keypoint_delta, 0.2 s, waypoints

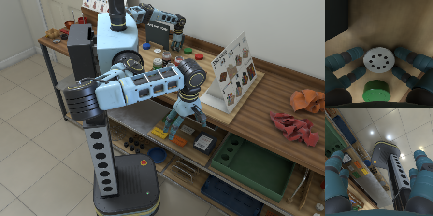R 92 652 624, 0 100 0, -88 0 -47, 112, tips 19 -66 131, 19 66 131, -19 66 131, -19 -66 131. L 125 956 1671, 0 100 1, 38 0 92, 44, tips 19 30 114, 19 -30 114, -19 -30 114, -19 30 114. Base. Camera 966, 1 67 74, 100 -2 0

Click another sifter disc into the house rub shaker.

R500500501501500499501500499t500500500i500500500m500500500r500500500 L500503500499500496502500504t500496497i500504497m500504497r500496497 B500500500
